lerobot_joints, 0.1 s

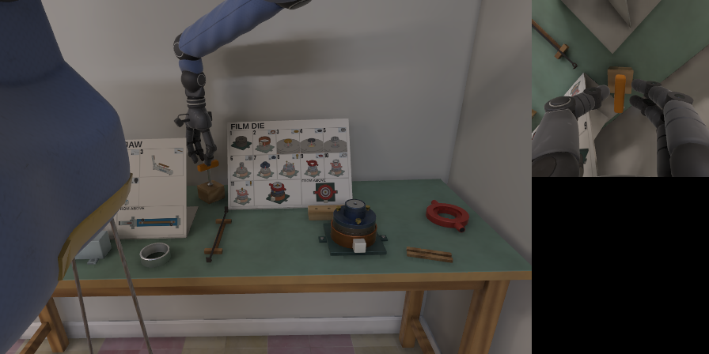R joints 89 17 -111 79 -70 3 104, 846 -33 981, -1 -1 -100, 65 76 -1, 34, tips 0 -29 176, 15 28 179, -15 27 178. Torso joints 910. Base. Camera -254 -434 1410, 90 15 -41, 15 -99 -4
{"j1.pos": 89.0, "j2.pos": 16.5, "j3.pos": -110.8, "j4.pos": 79.0, "j5.pos": -69.5, "j6.pos": 2.8, "j7.pos": 103.9, "grip.pos": 22, "thumb_x.pos": 0.0, "thumb_y.pos": -29.3, "thumb_z.pos": 176.3, "index_x.pos": 15.2, "index_y.pos": 27.6, "index_z.pos": 178.6, "middle_x.pos": -15.2, "middle_y.pos": 27.2, "middle_z.pos": 178.3, "t1.pos": 909.9, "forward.pos": 0.0, "left.pos": 0.0, "turn_left.pos": 0.0}

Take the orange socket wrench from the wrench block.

{"j1.pos": 87.7, "j2.pos": 16.3, "j3.pos": -111.1, "j4.pos": 78.2, "j5.pos": -68.5, "j6.pos": 2.0, "j7.pos": 102.7, "grip.pos": 22, "thumb_x.pos": 0.0, "thumb_y.pos": -29.2, "thumb_z.pos": 176.7, "index_x.pos": 15.2, "index_y.pos": 27.4, "index_z.pos": 178.7, "middle_x.pos": -15.2, "middle_y.pos": 27.6, "middle_z.pos": 178.4, "t1.pos": 909.9, "forward.pos": 0.0, "left.pos": 0.0, "turn_left.pos": 0.0}
